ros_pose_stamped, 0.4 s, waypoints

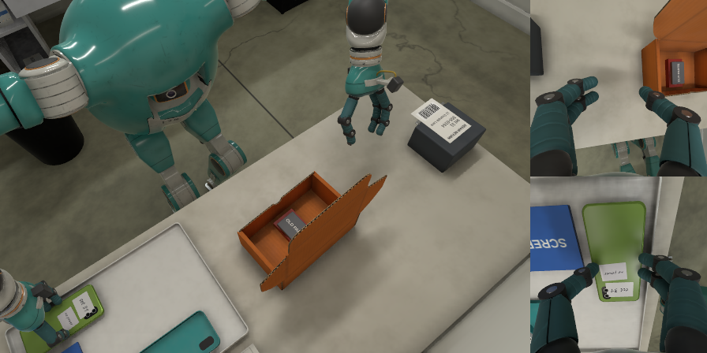R 421 -488 32, 1 -1 -100, -100 7 -1, 54, tips 0 -36 146, 12 35 147, -12 35 147. L 550 220 136, 42 -26 -87, -11 -97 24, 56, tips 0 37 145, 12 -36 147, -12 -36 147. Base. Camera 814 -232 794, -42 29 -86, 64 77 -5
right_pose: {position: {x: 0.4207, y: -0.4882, z: 0.0324}, orientation: {x: 0.683, y: -0.730, z: 0.006, w: 0.001}}
right_gripper: {position: 0.0537}
right_thumb: {thumb_x: 0.0000, thumb_y: -0.0359, thumb_z: 0.1456}
right_index: {index_x: 0.0115, index_y: 0.0349, index_z: 0.1467}
right_middle: {middle_x: -0.0115, middle_y: 0.0348, middle_z: 0.1465}
left_pose: {position: {x: 0.5499, y: 0.2202, z: 0.1364}, orientation: {x: 0.967, y: -0.028, z: 0.220, w: 0.128}}
left_gripper: {position: 0.0561}
left_thumb: {thumb_x: 0.0000, thumb_y: 0.0373, thumb_z: 0.1453}
left_index: {index_x: 0.0115, index_y: -0.0360, index_z: 0.1466}
left_middle: {middle_x: -0.0115, middle_y: -0.0360, middle_z: 0.1466}
base: {forward: 0.0000, left: 0.0000, turn_left: 0.000}

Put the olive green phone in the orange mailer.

right_pose: {position: {x: 0.4310, y: -0.4686, z: 0.0749}, orientation: {x: 0.685, y: -0.729, z: 0.007, w: 0.003}}
right_gripper: {position: 0.0393}
right_thumb: {thumb_x: 0.0000, thumb_y: -0.0130, thumb_z: 0.1396}
right_index: {index_x: 0.0115, index_y: 0.0169, index_z: 0.1427}
right_middle: {middle_x: -0.0115, middle_y: 0.0169, middle_z: 0.1425}
left_pose: {position: {x: 0.5496, y: 0.2203, z: 0.1362}, orientation: {x: 0.967, y: -0.028, z: 0.220, w: 0.128}}
left_gripper: {position: 0.0571}
left_thumb: {thumb_x: 0.0000, thumb_y: 0.0376, thumb_z: 0.1456}
left_index: {index_x: 0.0115, index_y: -0.0363, index_z: 0.1467}
left_middle: {middle_x: -0.0115, middle_y: -0.0363, middle_z: 0.1466}
base: {forward: 0.0001, left: 0.0004, turn_left: 0.000}
